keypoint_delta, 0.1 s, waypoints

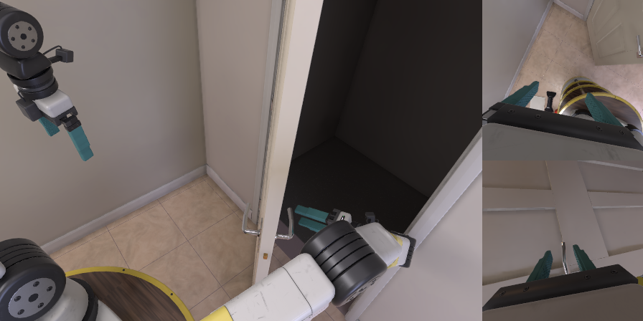R 204 751 536, -77 30 56, 33 94 -4, 50. L -372 464 522, -3 99 11, 82 8 -57, 110. Camera 1664, 2 70 71, 100 -3 0

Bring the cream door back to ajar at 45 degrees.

R472510513514537498487462501 L499500500500500500500500500
